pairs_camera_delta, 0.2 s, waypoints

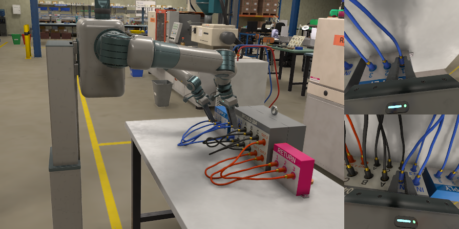R 322 58 1820, 29 89 36, -29 -27 92, 17. L 237 31 2101, 45 80 39, -29 -28 91, 17. Base. Camera 1544, 3 -96 -28

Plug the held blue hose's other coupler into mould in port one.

R: position x=+21 y=-2 z=+6 rotation rx=+0.1 ry=-0.1 rz=-0.1 grip=-17 | L: position x=+22 y=-2 z=+6 rotation rx=+0.2 ry=+0.2 rz=-0.3 grip=-17 | base forward=+0 left=+0 turn_left=+0.0
